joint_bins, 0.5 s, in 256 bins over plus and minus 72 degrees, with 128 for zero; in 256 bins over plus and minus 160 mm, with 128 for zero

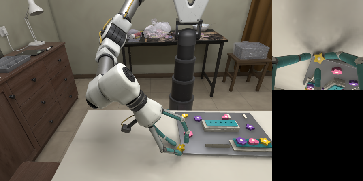R joints 43 23 -40 54 -102 79 16, 608 -48 29, -6 59 -81, -99 8 13, 36, tips 0 -24 200, 21 12 200, -21 12 200. Torso joints 451. Camera 992 -89 467, -84 -19 -52, -19 98 -6

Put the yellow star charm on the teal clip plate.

128 127 128 127 128 127 128 52 128 128 128 128 128 128 128 128 128 128
